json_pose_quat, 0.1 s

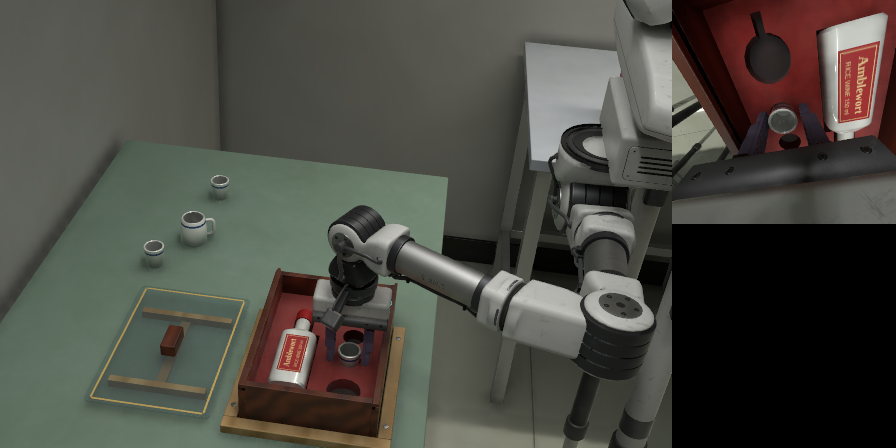R 585 223 42, 0 1 -100, 100 1 0, 43. Base. Camera 494 1234 993, 10 -81 -57, -99 -15 5
{"arm": {"position": [0.585, 0.223, 0.042], "rotation": [0.005, -0.705, -0.709, -0.005], "gripper": 0.043}, "base": [0.000, 0.000, 0.000]}

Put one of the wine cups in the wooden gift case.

{"arm": {"position": [0.585, 0.223, 0.046], "gripper": 0.049}}
